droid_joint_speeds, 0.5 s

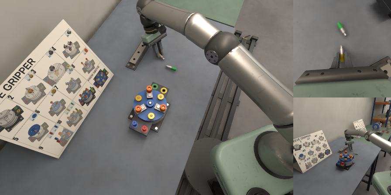R joints -20 75 2 32 -2 101 0, 626 224 17, -44 -17 -88, -36 93 0, 14. Torso joints 522. Base. Camera 155 464 686, 37 -14 -92, -34 -94 1

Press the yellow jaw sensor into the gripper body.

[-0.02, -0.23, 0.00, 0.29, -0.04, -0.18, -0.08, 1.00, 0.000, 0.000, 0.000, 0.000]
